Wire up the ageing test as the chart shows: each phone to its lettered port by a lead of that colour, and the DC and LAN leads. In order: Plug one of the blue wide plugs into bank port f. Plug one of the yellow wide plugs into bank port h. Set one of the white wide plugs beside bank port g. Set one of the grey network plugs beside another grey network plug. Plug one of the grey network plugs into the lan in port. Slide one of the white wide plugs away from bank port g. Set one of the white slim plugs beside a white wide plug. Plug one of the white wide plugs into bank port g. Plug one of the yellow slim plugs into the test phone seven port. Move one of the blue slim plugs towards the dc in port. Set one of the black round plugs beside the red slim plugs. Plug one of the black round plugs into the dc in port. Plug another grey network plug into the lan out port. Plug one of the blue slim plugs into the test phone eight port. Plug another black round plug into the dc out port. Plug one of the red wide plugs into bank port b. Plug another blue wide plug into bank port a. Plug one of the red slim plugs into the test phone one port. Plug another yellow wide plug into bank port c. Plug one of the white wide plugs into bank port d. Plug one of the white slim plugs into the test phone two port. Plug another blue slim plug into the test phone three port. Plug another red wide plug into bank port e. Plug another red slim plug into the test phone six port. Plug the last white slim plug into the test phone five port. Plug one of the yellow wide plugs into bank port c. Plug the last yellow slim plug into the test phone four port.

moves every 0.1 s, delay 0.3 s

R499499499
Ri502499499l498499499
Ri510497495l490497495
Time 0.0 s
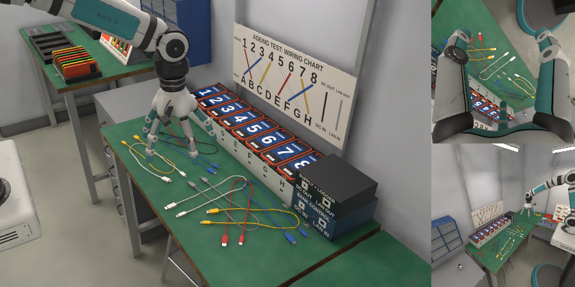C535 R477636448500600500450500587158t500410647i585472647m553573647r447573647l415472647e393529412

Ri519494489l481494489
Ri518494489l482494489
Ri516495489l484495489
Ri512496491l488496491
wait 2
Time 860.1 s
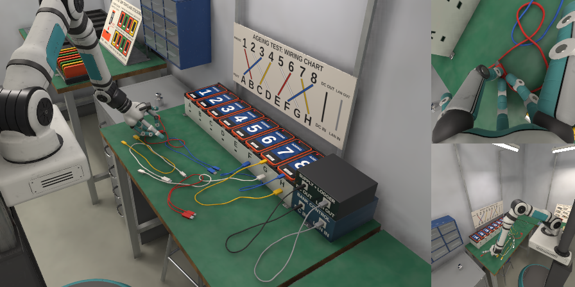C535 R439711580563577513425564483009t500487647i612464629m509508646r491508646l387463629e395571527

Ri494502505m494497497l506502505
Rt500502499i494502505m495500499r504500499l506502505
R500500499i494502505l506502505
R500497499i494502505l506502505
R500494499l506502504
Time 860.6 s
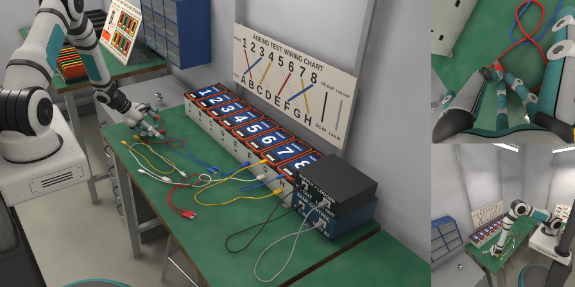C535 R439712580563577513425564483001t500494644i607465634m508505645r492505645l393465634e395572527

R500491499i498500501m495499498
R500489499t500502499m495498498r505499498l504501502
R500488499t500503498i499500501m495497497r506498497l505502503
R500489498i496502503l507502504
R500492498i496502503l507502504
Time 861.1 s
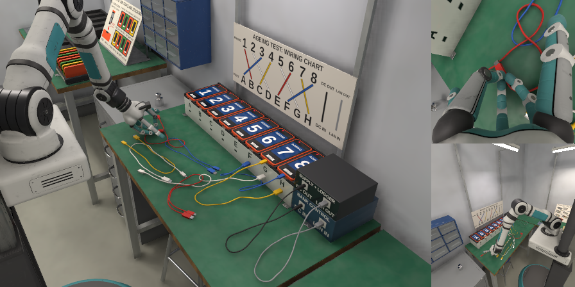C535 R439709580563577513425564483002t500494644i600467639m508506646r491506645l401468640e395570526

Ri499501501r506498498
R499499499i499500500l503501502
Ri500500499l502501501
hold
Ri497501502
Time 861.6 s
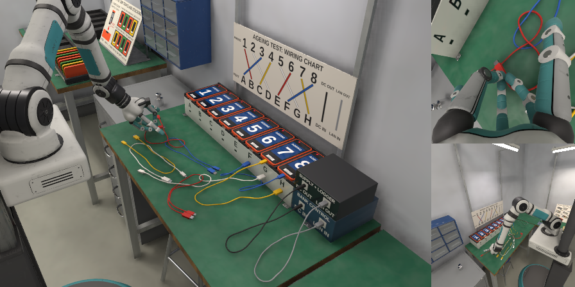C535 R439706580563577513425564483001t500495644i598468641m508506646r491506645l409470644e394567525

Ri494502503l501500500
hold
hold
Ri497501501
hold
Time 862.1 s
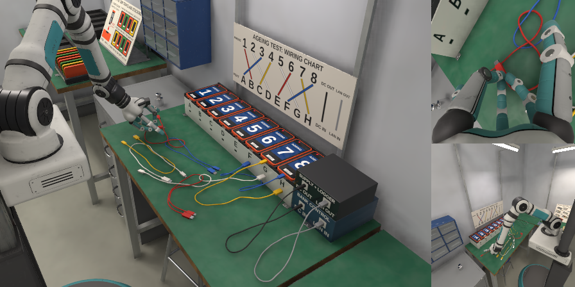C535 R439706580563577513425564483001t500494644i595469643m508505646r492505645l411471645e394567525

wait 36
R504498499500499500500
R508498499501497500500
R515497498501495501500
R520497498500493501500
R523496498500491501500
R524496498501491500500
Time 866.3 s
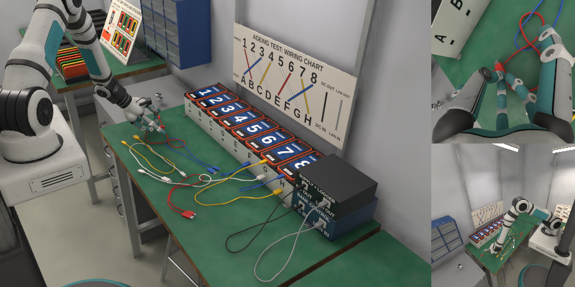C535 R441706580562577515425564482001t500494644i589471645m508505646r492506645l411471645e396567524

R524496498501491500500
R523496498501491499500
R523496498501492498500
R523497499501492498500
R523497500501492498500
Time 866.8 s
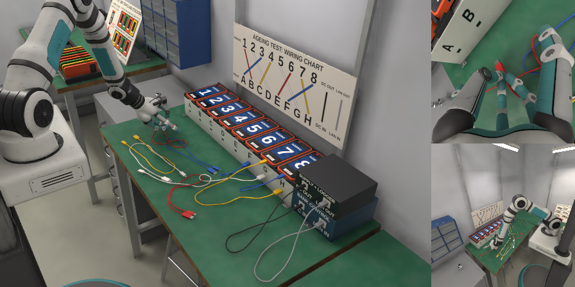C535 R453705580558577524428563471001t500494644i589471645m508505646r492506645l411471645e405565521

R522497500501494497500
R516497501501496498500
R510498502
R505499501
hold
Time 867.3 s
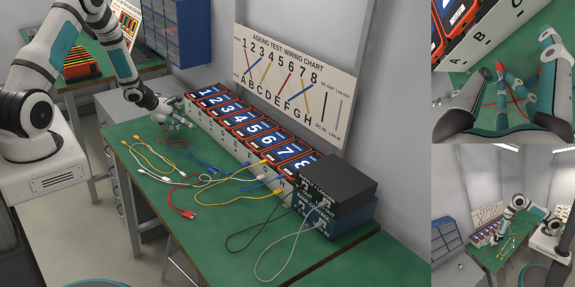C535 R465703581557575534435566462001t500494644i589471645m508505646r492506645l411471645e413565518

hold
hold
hold
hold
hold
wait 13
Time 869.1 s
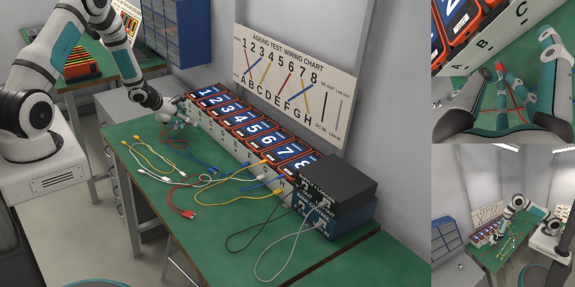C535 R468703582557574535436567461001t500494644i589471645m508505646r492506645l411471645e415565518

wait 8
R502499499501499498500
R504499500503499496500
R507500502504499493500
R510501503505499491500
R509501503505499492500
R506500502504499494500
hold
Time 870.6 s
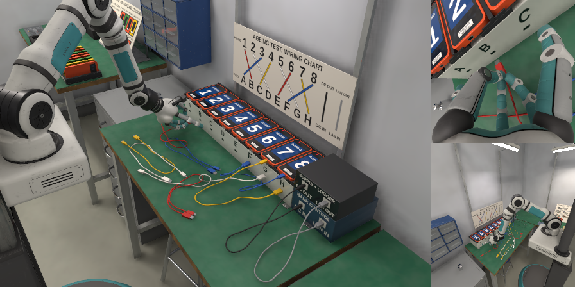C535 R471703583562568539442573463001t500494644i589471645m508505646r492506645l411471645e415567519

hold
hold
hold
hold
hold
hold
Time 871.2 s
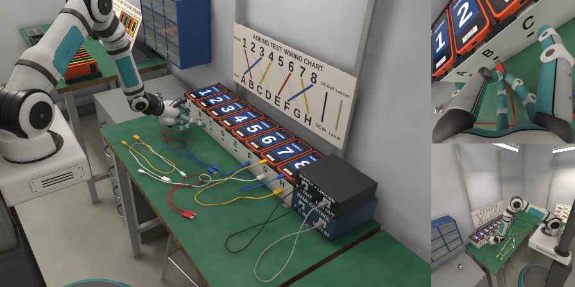C535 R473704584566562542448578466001t500494644i589471645m508505646r492506645l411471645e416571521

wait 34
R502498500
R503498501
R504499501501500500500
R503500501
R502501501
R502501500
R502501500
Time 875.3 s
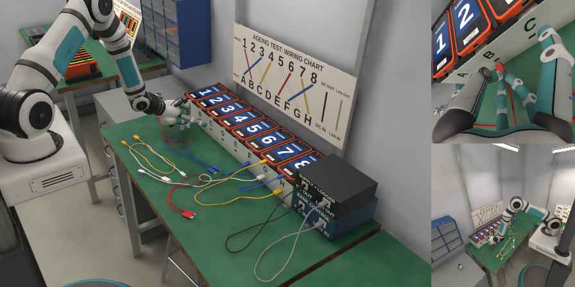C535 R474704585566562542448578466001t500494644i589471645m508505646r492506645l411471645e417571521

R501501500
R501501500
R501501500
R501500500t500501500m495499498r505499498l499500500
R502499500i504499498r504500498l496499498
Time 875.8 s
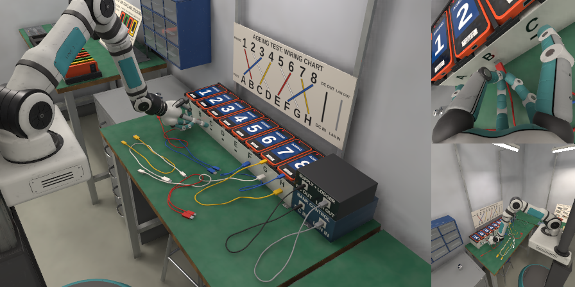C535 R475705585566562542448578467001t500494644i589471645m508505646r492506645l411471645e417572521

Ri506498497l494498497
Ri507498497l494498497
Rm496498498l495498497
Ri503499498
Rl498499499
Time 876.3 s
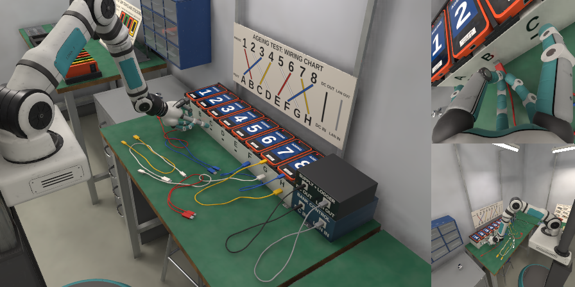C535 R476706586566562542448578466002t500495644i592470643m508507646r491507645l408470644e418573522

Ri501499499
hold
hold
Ri501500500
Rl499500500
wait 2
Rl498500498
Rl497499498
Rl498499499
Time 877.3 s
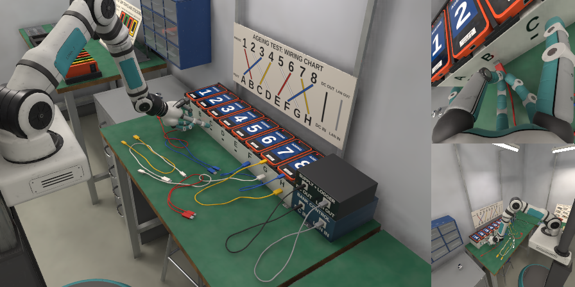C535 R476706586566562542448578466002t500495644i598468640m508507646r491507645l401468641e418573522

Rl501500500
Rl499500499
hold
Rl501500500
hold
Rl503501502
